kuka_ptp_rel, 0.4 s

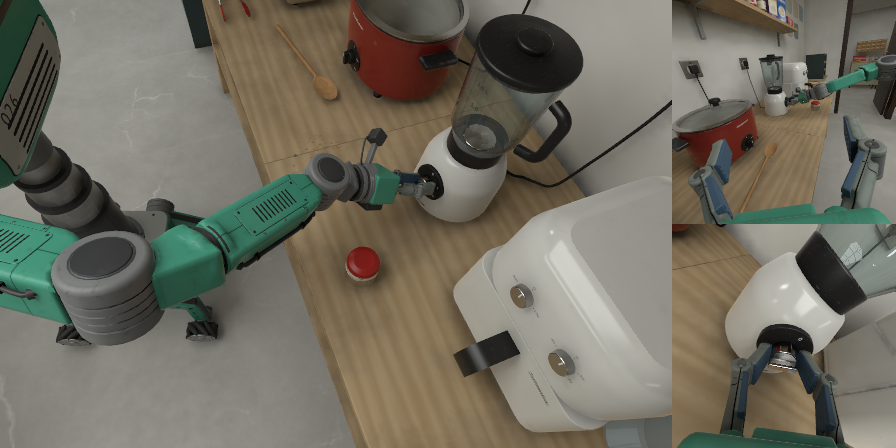R joints 99 23 64 72 29 28 56, 812 -148 89, 89 24 -38, 41 -77 48, 33. L joints 129 102 70 138 121 24 -14, 410 322 279, 68 -73 -7, -72 -68 14, 116. Torso joints 236. Base. Camera 583 -573 740, 8 46 -88, 100 -5 7

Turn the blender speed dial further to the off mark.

R: PTP_REL {A1 -0.04, A2 -0.09, A3 0.02, A4 0.08, A5 -0.36, A6 0.41, A7 0.11}
R: GRIP(17.7)
L: PTP_REL {A1 0.01, A2 0.01, A3 -0.02, A4 -0.01, A5 0.04, A6 0.01, A7 -0.05}
